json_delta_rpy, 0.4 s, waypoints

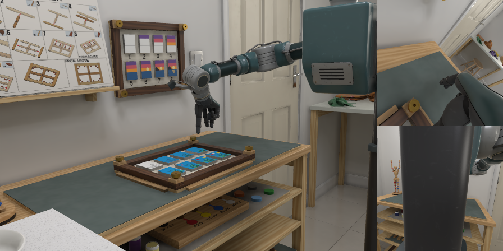R 533 45 97, 1 0 -100, 36 -93 1, 96, tips 15 -12 123, 24 106 124, 7 106 126, -10 40 66, -22 39 59. Base. Camera -330 1006 357, 69 -70 -19, -72 -69 -4

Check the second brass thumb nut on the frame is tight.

{"arm": {"position": {"x": -72.7, "y": -68.8, "z": 64.6}, "rotation": {"roll": 0.2, "pitch": 0.7, "yaw": 31.6}, "thumb": {"thumb_x": 0.0, "thumb_y": 0.7, "thumb_z": 0.5}, "index": {"index_x": -0.1, "index_y": 0.2, "index_z": 0.1}, "middle": {"middle_x": -0.1, "middle_y": 0.2, "middle_z": 0.0}, "ring": {"ring_x": 0.0, "ring_y": 0.0, "ring_z": 0.1}, "little": {"little_x": 0.1, "little_y": 0.0, "little_z": 0.1}}}
